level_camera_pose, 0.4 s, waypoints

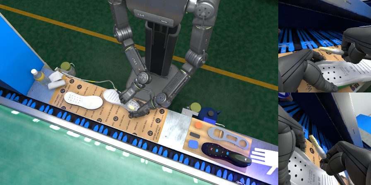R -112 1192 396, -39 91 -14, -62 -37 -69, 0, tips 12 36 102, 16 43 104, 4 41 104, -11 39 102, -23 46 91. L -58 1226 375, -66 64 39, 51 1 86, 69, tips 14 2 105, 17 -79 105, 3 -81 105, -10 -81 102, -23 -79 90. Base. Camera 1252, -2 93 36, 100 2 0
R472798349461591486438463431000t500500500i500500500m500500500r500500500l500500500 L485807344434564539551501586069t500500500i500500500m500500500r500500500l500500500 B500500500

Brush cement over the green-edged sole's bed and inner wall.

R476798347463591482443463427000t503515493i501489495m500497499l500499500 L485807344434564539551500586054t500485501i500506501m500505501r500504501l498500500
